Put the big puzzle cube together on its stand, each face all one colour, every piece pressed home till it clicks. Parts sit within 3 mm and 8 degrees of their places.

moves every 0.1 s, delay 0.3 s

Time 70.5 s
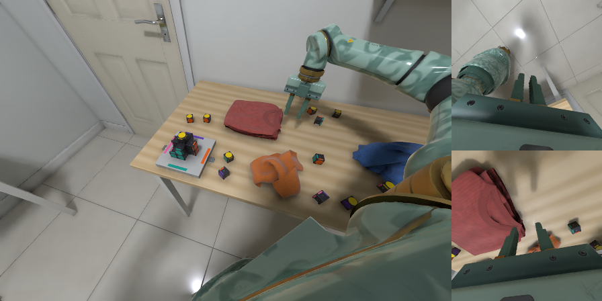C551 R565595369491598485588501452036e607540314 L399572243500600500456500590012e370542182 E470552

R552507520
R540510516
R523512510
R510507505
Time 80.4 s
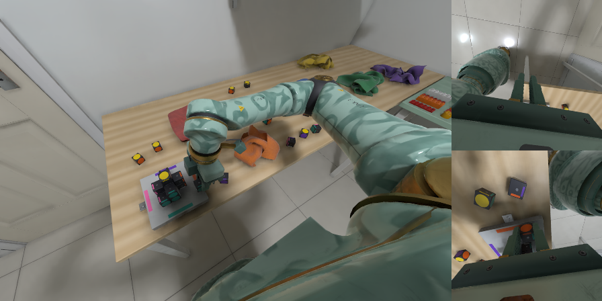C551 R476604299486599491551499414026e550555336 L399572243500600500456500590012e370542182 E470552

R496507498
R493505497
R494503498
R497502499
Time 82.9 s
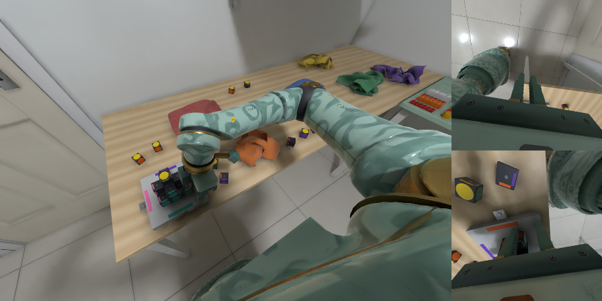C551 R473608294486599491551500414036e545559335 L399572243500600500456500590012e370542182 E470552

R503492501503500495500
R504483500507500487500
R497483495508500487500
R485491489504500493500
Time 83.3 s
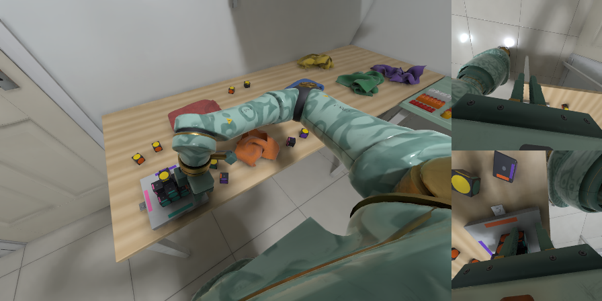C551 R472606294488599493551500414036e542557335 L399572243500600500456500590012e370542182 E470552

R484501490
R491507495
R498510499
R500511500
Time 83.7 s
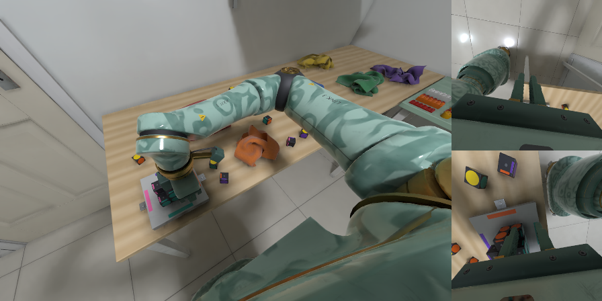C551 R468603290500600500551500414036e528550333 L399572244500600500456500590012e370542182 E470552

R500514500
R500516500
R500516500
hold
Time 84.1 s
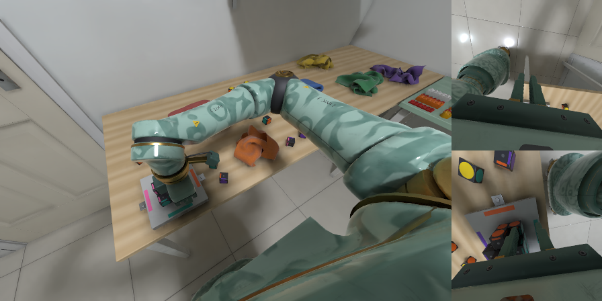C551 R467604291499600501551502414036e527552333 L399572244500600500456500590012e370542183 E470552

R500508500
R501494500
R501479499
R502465499
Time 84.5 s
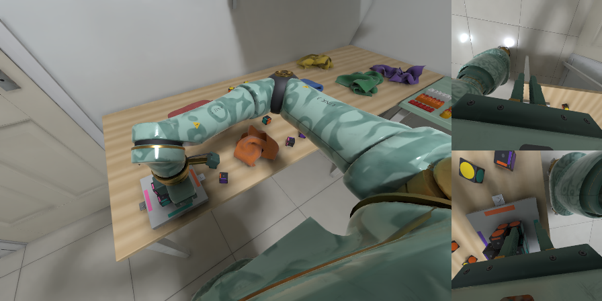C551 R467604291499600502551502414036e527551333 L399572244500600500456500590012e370542183 E470552

R501462499
R501463499
R500471499
R500484500
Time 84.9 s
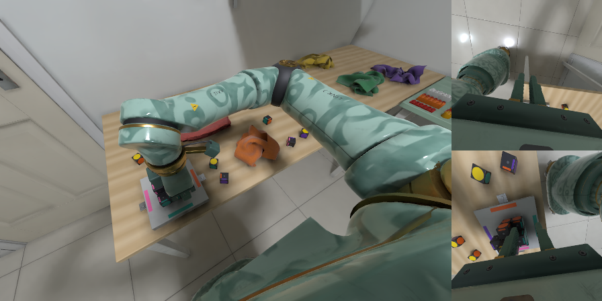C551 R468589290500600500551500414036e527544334 L399571243500600500456500590012e370542182 E470552

R501495500
hold
hold
hold
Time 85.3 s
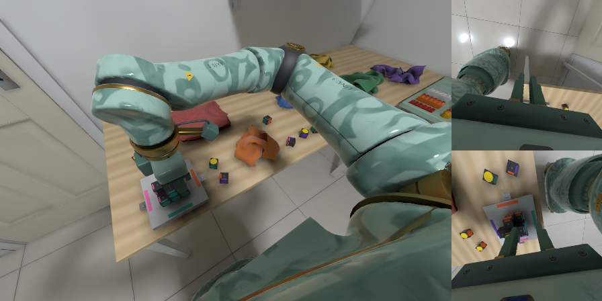C551 R468583290500600500551500414036e526539334 L399572243500600500456500590012e370542182 E470552

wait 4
R514502510501498499500
R529503521501497499500
R539504529501496499500
R544505533501495498500
R546505534502495498500
